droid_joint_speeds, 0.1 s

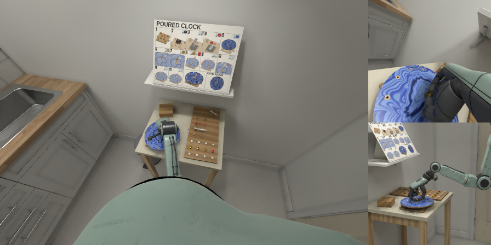R joints 9 7 107 8 -75 -10, 621 -40 44, 4 1 -100, 100 4 4, 5, tips 22 38 128, 25 71 131, 8 53 77, -13 50 68. Torso joints 710. Base. Head -17 53. Camera 100 -22 822, 58 -18 -80, -30 -96 0

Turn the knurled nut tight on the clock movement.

[-0.41, -0.02, 0.04, -1.10, -0.12, 1.59, 1.00, 0.000, 0.000, 0.000, 0.000, 0.000, 0.000, 0.000, 0.000, 0.000, 0.000, 0.000, 0.000, 0.000, 0.000, 0.000, 0.00, 0.00, 0.00]
